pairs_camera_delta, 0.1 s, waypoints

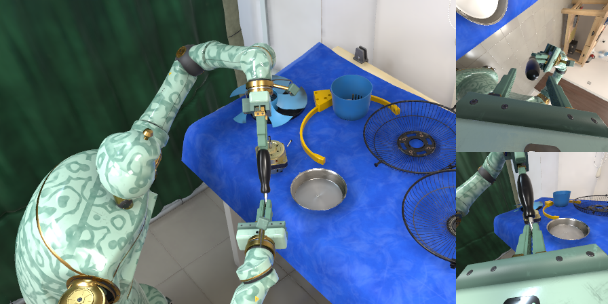R 92 131 1449, 13 -65 75, 97 -7 -24, 5. L 86 -21 1472, 5 100 -9, -11 -8 -99, 60. Camera 1253, -12 -71 -70

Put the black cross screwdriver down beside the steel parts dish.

R: position x=+28 y=+3 z=+2 rotation rx=-3.9 ry=+1.9 rz=+3.2 grip=-5 | L: position x=-2 y=-16 z=+7 rotation rx=+4.1 ry=+5.3 rz=+1.7
